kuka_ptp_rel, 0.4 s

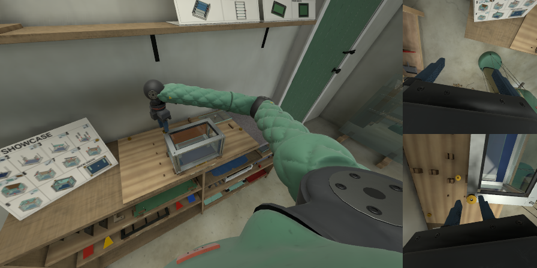R joints 70 38 -70 112 -102 103 141, 707 -103 1069, 0 -1 -100, -95 -31 1, 38. L joints 24 113 -2 113 119 -102 21, 495 602 1434, 0 0 -100, 0 -100 0, 110. Torso joints 774. Base. Head -27 43. Camera 134 -34 1538, 64 -33 -69, -45 -89 1

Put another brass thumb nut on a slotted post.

R: PTP_REL {A1 3.28, A2 -0.10, A3 -3.43, A4 -4.57, A5 2.98, A6 -2.17, A7 -33.45}
L: PTP_REL {A1 -0.08, A2 0.01, A3 0.04, A4 0.01, A5 0.00, A6 0.03, A7 0.02}
